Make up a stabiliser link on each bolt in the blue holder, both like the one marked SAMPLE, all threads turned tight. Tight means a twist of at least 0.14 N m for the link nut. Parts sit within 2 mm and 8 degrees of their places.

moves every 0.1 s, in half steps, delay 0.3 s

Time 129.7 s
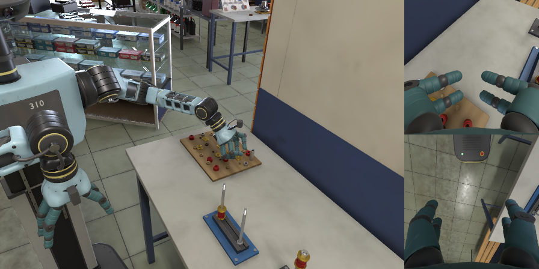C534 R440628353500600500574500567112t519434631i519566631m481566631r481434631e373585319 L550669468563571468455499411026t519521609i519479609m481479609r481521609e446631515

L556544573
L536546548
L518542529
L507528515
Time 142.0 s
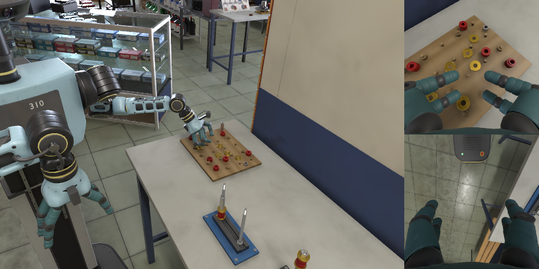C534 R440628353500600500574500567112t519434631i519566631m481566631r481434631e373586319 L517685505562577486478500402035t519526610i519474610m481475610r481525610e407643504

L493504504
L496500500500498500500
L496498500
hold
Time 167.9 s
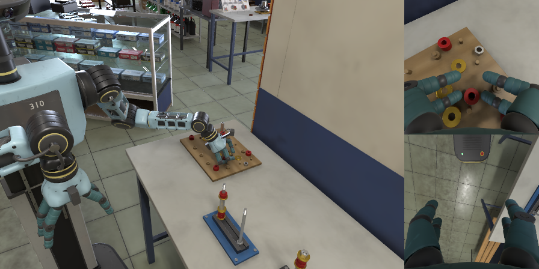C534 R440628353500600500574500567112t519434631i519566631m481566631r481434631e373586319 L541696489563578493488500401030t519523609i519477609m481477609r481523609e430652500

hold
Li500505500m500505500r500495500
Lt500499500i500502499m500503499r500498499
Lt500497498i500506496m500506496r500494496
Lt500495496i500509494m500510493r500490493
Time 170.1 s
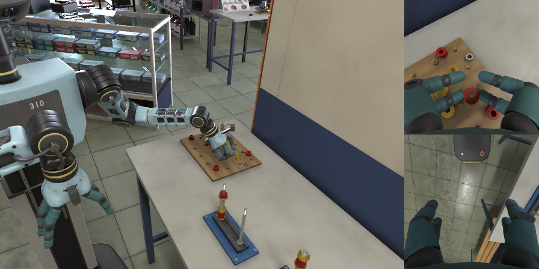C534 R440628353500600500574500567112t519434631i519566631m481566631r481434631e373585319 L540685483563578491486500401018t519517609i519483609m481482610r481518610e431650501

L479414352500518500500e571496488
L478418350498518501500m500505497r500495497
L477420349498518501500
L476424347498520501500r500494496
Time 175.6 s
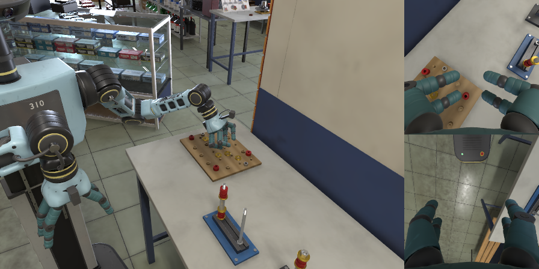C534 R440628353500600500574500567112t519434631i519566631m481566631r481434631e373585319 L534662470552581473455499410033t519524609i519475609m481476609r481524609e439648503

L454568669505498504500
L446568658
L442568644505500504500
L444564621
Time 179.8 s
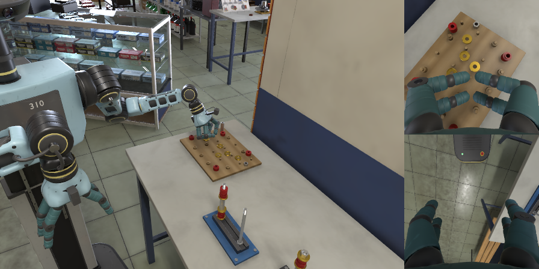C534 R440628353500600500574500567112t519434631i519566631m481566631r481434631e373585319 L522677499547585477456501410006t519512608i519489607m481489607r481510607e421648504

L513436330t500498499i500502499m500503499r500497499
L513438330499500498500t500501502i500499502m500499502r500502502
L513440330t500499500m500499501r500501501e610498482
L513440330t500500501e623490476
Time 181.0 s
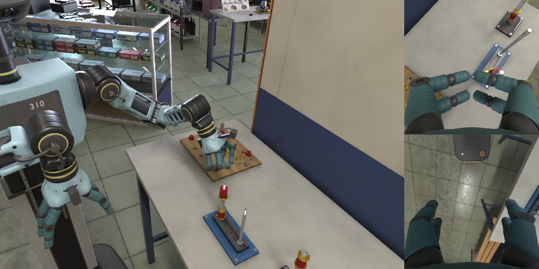C534 R440628353500600500574500567112t519434631i519566631m481566631r481434631e373585319 L529653423547585477456500410004t519510609i519490609m481490609r481510609e464645492

L502506466
L499504484498500501500
hold
hold
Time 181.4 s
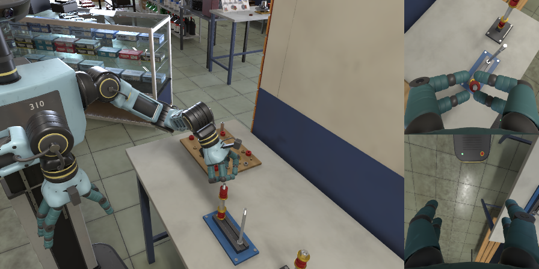C534 R440628353500600500574500567112t519434631i519566631m481566631r481434631e373585319 L530651410548585478457501410004t519510609i519490609m481490609r481510609e474643483

hold
hold
L496492512499500498500t500512500i500488500m500488500r500512500
L494488528t500514500i500486500m500486500r500514500
L491488553i500487500m500487500
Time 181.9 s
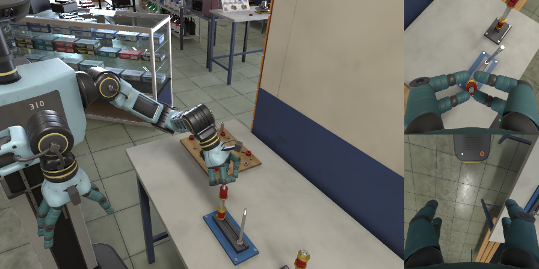C534 R440628353500600500574500567112t519434631i519566631m481566631r481434631e373585319 L530652409547585477457500410004t519510609i519490609m481490609r481510609e474643481

L489496576499500498500
L486508601
L486518623500500496500
L484526643500500496500
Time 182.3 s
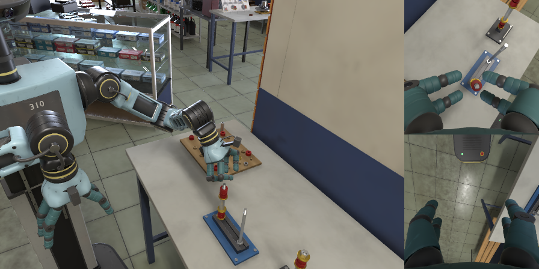C534 R440628353500600500574500567112t519434631i519566631m481566631r481434631e373585319 L530651415548584476457499410031t519524609i519477609m481476609r481523609e471643486

L482534658501500494500e367524566
L481538668501500494500e359518554
L481542671501500494500e359512543
L482546673501498494500e367506530
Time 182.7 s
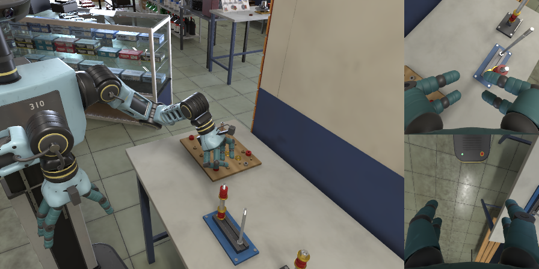C534 R440628353500600500574500567112t519434631i519566631m481566631r481434631e373585319 L528654432549583474456498410033t519524609i519475609m481475609r481524609e460647494

L481550671501498494500e380500520
L481552671501498494500e394494513
L481554668500500496500
L481556668500500496500
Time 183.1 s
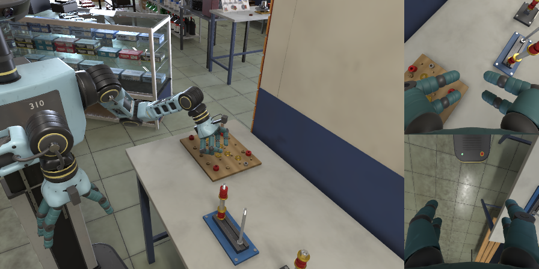C534 R440628353500600500574500567112t519434631i519566631m481566631r481434631e373585319 L526660458551582473455499411033t519524609i519475609m481475609r481524609e438650501

L481558668498498494500
L480558667
L480560662498498494500
L482560651
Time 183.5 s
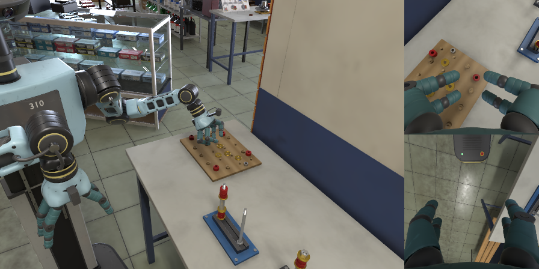C534 R440628353500600500574500567112t519434631i519566631m481566631r481434631e373585319 L523670488553580472455499411033t519524609i519475609m481475609r481524609e421648503

L483560637500500496500
L486556616
L486552594501500497500
L491544567
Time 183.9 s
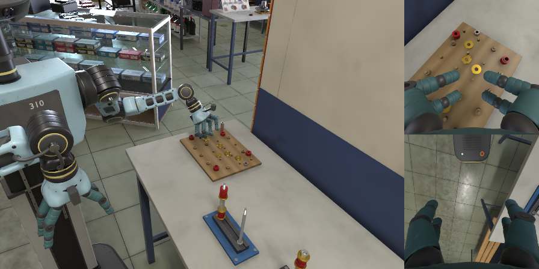C534 R440628353500600500574500567112t519434631i519566631m481566631r481434631e373585319 L521680512555578471455499411033t519524609i519475609m481475609r481524609e418647504

L493536545
L494524525502498499500
hold
hold
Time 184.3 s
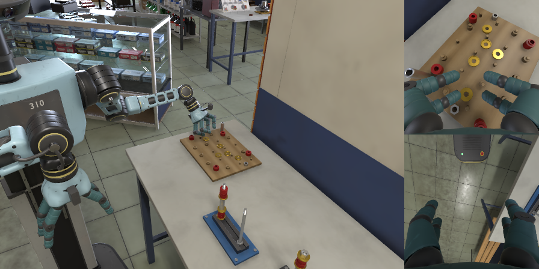C534 R440628353500600500574500567112t519434631i519566631m481566631r481434631e373585319 L519687524556578471454499411033t519524609i519475609m481475609r481524609e420646505

hold
hold
hold
L498510501
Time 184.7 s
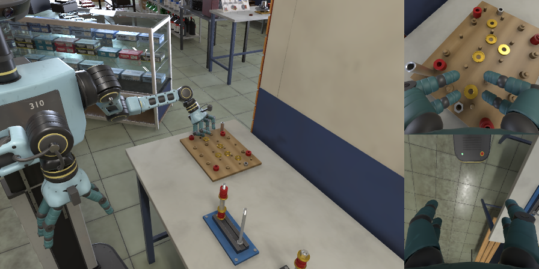C534 R440628353500600500574500567112t519434631i519566631m481566631r481434631e373585319 L519689526556578472455500411033t519524609i519475609m481475609r481524609e421646505

L498520501
L499530503
L498534501t500494500i500506500m500506500r500494500
L498530501t500488500i500512500m500512500r500488500
L496522500t500488500i500512500m500512500r500488500
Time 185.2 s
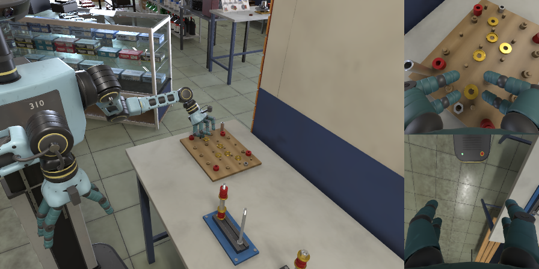C534 R440628353500600500574500567112t519434631i519566631m481566631r481434631e373585319 L519691526556578472455500411033t519524609i519475609m481475609r481524609e421647505

L496514500t500498499i500502499m500502499r500498499
Lt500498498i500504497m500505497r500495497
Lt500497496i500507494m500509493r500491493
Lt500494496i500510493m500513492r500488493
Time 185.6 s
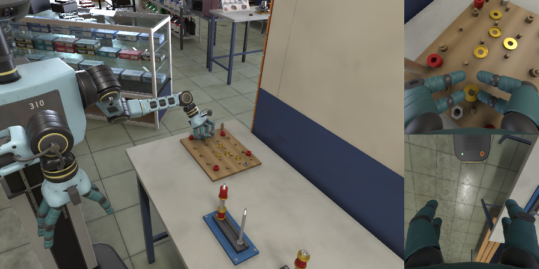C534 R440628353500600500574500567112t519434631i519566631m481566631r481434631e373585319 L519696527556578472455500411012t519513609i519486609m481482610r481517610e422648504

Lr500488493
Li500504498
Li500501500
hold
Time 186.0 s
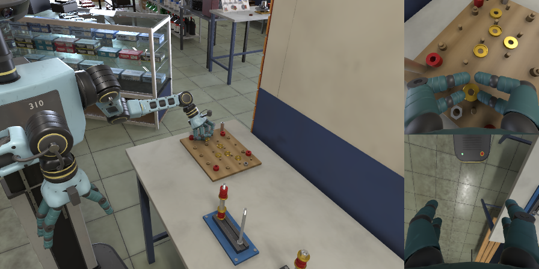C534 R440628353500600500574500567112t519434631i519566631m481566631r481434631e373585319 L519696526556578472455500411001t519510605i519493603m481482609r481517609e422648504

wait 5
L500486500
L502468496
L514450477
L528438454t500497500i500503500m500510495r500490495
L545432422t500496499m500505499r500495499
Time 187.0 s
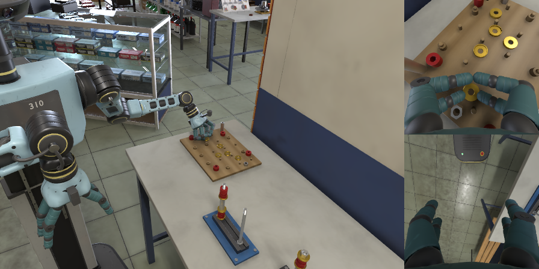C534 R440628353500600500574500567112t519434631i519566631m481566631r481434631e373585319 L519695526556578472455500411000t519509605i519494603m481483609r481516609e422648504

L559430396t500503504i500495506m500495506r500505506
L569428373t500503504m500496506
L571428358r500504504
L566428347499500498500
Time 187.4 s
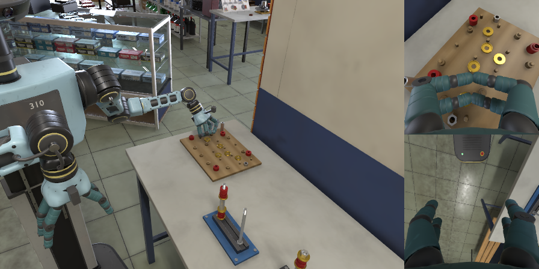C534 R440628353500600500574500567112t519434631i519566631m481566631r481434631e373585319 L526685517556578472455500411000t519508606i519494604m481493605r481506605e424647505

L557428340i500499501e558502494
L546430333e561502492
L536430333e567500490
L524434328499500498500
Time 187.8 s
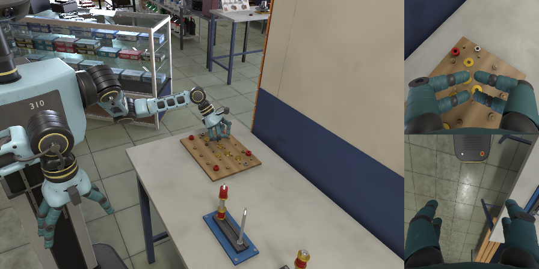C534 R440628353500600500574500567112t519434631i519566631m481566631r481434631e373585319 L536676497556578472455500410005t519511609i519490609m481490609r481510609e429648504

L514436328
L501438326
L490440324
L476442325499500498500e586488467
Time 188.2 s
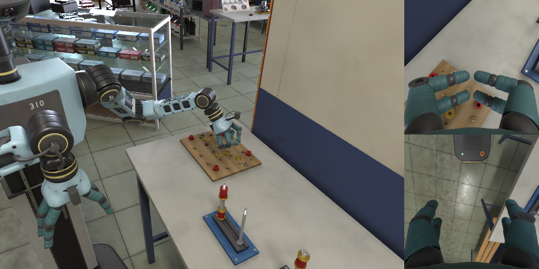C534 R440628353500600500574500567112t519434631i519566631m481566631r481434631e373585319 L542665470556578473456500410005t519511609i519489609m481490609r481510609e439648503

L466448327e590484462
L457454335e586482457
L453462348497500499500e582482450
L452472369
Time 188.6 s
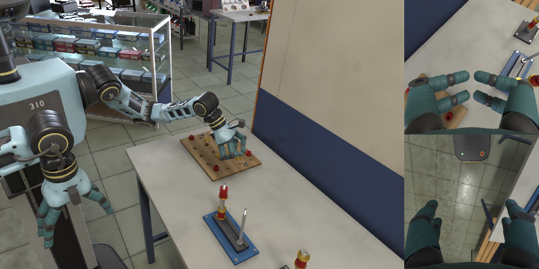C534 R440628353500600500574500567112t519434631i519566631m481566631r481434631e373585319 L541656442557578473456501410005t519511609i519489609m481490609r481510609e452648498

L456482390
L463496417
L472504442
L481508467
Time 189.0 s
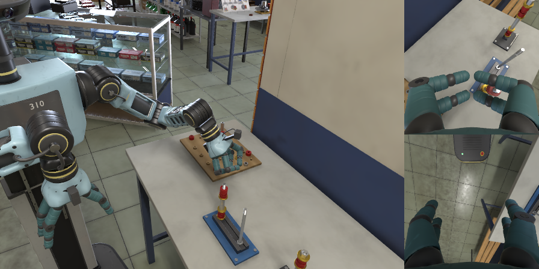C534 R440628353500600500574500567112t519434631i519566631m481566631r481434631e373585319 L534651417557578473457501410005t519511609i519489609m481490609r481510609e467645489

hold
hold
L494500499500500500500
hold
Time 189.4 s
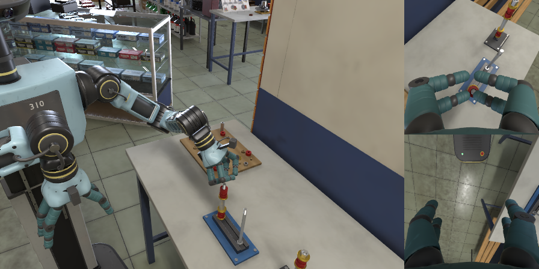C534 R440628353500600500574500567112t519434631i519566631m481566631r481434631e373585319 L531651410557577473457500410005t519511609i519489609m481490609r481510609e470645485

hold
L496490512500502500500t500506500i500494500m500494500r500506500
L496484527500504500500t500514500i500486500m500486500r500514500
L493484552501508502500
L489490576501512502500m500490500
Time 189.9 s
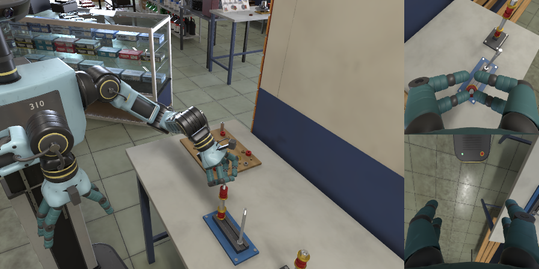C534 R440628353500600500574500567112t519434631i519566631m481566631r481434631e373585319 L530652409557578473457500410005t519511609i519489609m481490609r481510609e470645485

L487498603502516503500
L485508626502520503500r500502500
L484516646503522505500
L483524660505524504500
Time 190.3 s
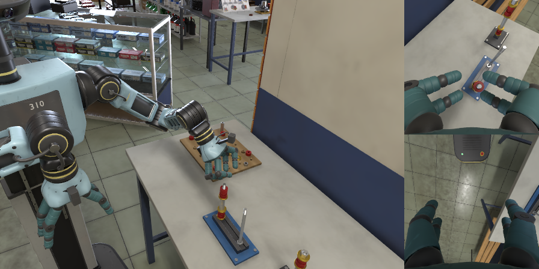C534 R440628353500600500574500567112t519434631i519566631m481566631r481434631e373585319 L530650415555578471453500412031t519524609i519477609m481477609r481523609e466645489

L481530668505524504500
L482534673507526503500e398498541
L480538674507526503500e413490534
L482542673505526504500e427486530
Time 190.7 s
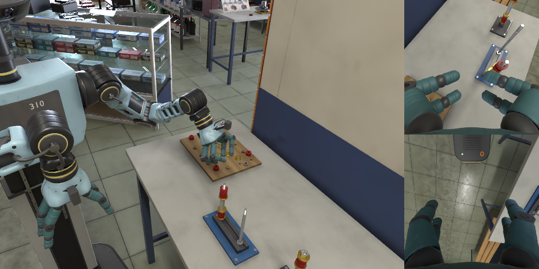C534 R440628353500600500574500567112t519434631i519566631m481566631r481434631e373585319 L527652439549580464442499419033t519525609i519475609m481475610r481525609e446648500

L481544671505524504500
L480548669505524504500
L479552668505526504500
L479558665504526502500
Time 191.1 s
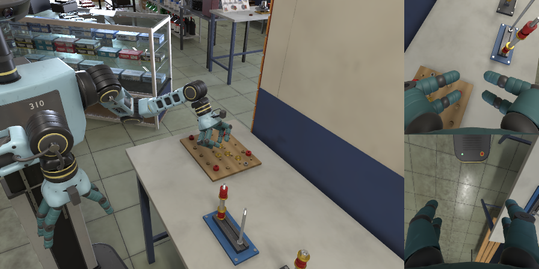C534 R440628353500600500574500567112t519434631i519566631m481566631r481434631e373585319 L525659466542581459431500428033t519525609i519475609m481475610r481525609e434647505

L480562662504524502500
L481568657506524501500
L481572645506522501500
L483574629506520501500
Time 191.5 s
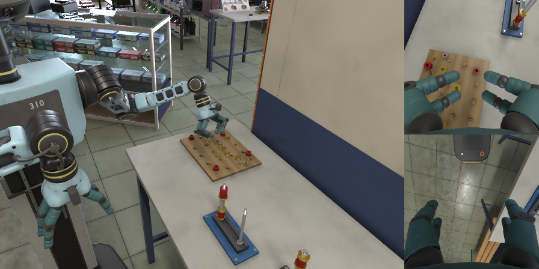C534 R440628353500600500574500567112t519434631i519566631m481566631r481434631e373585319 L522666489535583456422499437033t519525609i519475609m481475610r481525609e430645507

L484574605506516501500
L487572580506512501500
L490562551
L493552530
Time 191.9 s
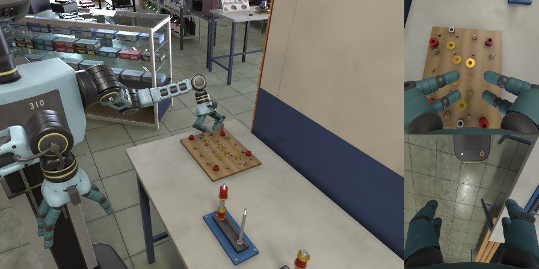C534 R440628353500600500574500567112t519434631i519566631m481566631r481434631e373585319 L520678514528584453414500449033t519525609i519475609m481475610r481525609e434640511

L495534515
hold
hold
hold
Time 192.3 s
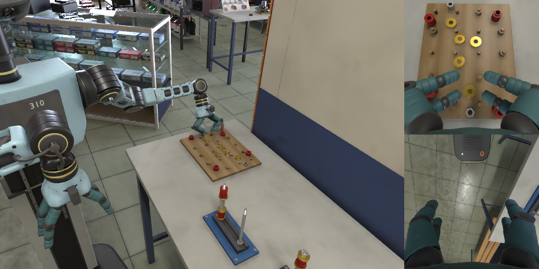C534 R440628353500600500574500567112t519434631i519566631m481566631r481434631e373585319 L518687522526584453412500452033t519525609i519475609m481475610r481525609e437639512

hold
hold
L498506501
L498514501
